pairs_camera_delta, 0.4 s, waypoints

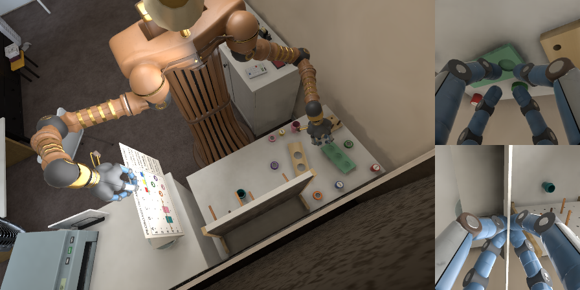R -335 161 868, 35 29 89, 89 18 -41, 3, tips 0 -10 178, 12 0 178, 1 12 179, -11 0 178. L 622 -33 1306, 50 52 69, -53 -45 72, 29, tips 0 24 179, 24 0 179, 0 -25 179, -24 0 179. Base. Camera 2141, -17 -40 -90

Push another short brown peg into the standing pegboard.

R: position x=+0 y=-1 z=-1 grip=-3 thumb thumb_x=-1 thumb_y=+18 thumb_z=-12 index index_x=-17 index_y=-11 index_z=-11 middle middle_x=-9 middle_y=-18 middle_z=-12 ring ring_x=+20 ring_y=+7 ring_z=-13 | L: position x=+96 y=-110 z=+43 rotation rx=+6.4 ry=-25.9 rz=-4.7 thumb thumb_x=+0 thumb_y=+0 thumb_z=+0 index index_x=+0 index_y=+0 index_z=+0 middle middle_x=+0 middle_y=+0 middle_z=+0 ring ring_x=-1 ring_y=+0 ring_z=+0 | base forward=+0 left=+0 turn_left=+0.0
